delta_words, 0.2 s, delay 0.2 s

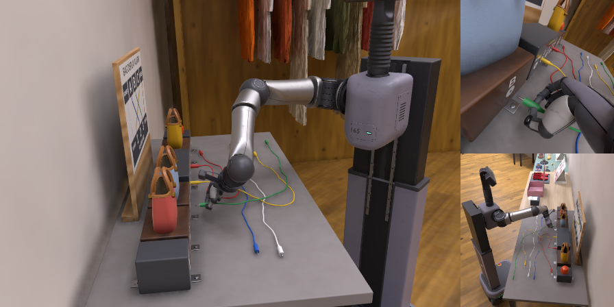R -88 529 993, -45 89 -5, -10 0 99, 2, tips 15 28 90, 16 47 92, 5 38 53, -8 36 47. Base. Camera 562, -1 35 94, 100 4 0

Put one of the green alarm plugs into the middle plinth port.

R left 23 near 3 tipleft 2 close 2t501506498i501494497m500500500r500500500 B500500500
